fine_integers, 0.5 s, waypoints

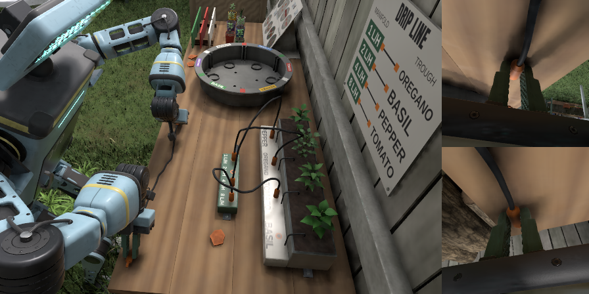R 376 -293 18, -4 -52 -85, 100 -7 0, 14. L 409 254 16, 5 61 -79, -100 7 0, 15. Base. Camera 626 -629 771, -4 71 -71, 100 7 2
37588,-29274,1816,19790,18554,-5630,1446,40857,25377,1566,-17660,18945,6048,1455,0,0,0

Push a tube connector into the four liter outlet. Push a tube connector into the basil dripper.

39446,-29112,6167,20864,18182,-4365,34,41943,23790,6074,-19033,18415,4888,28,-15,37,-1
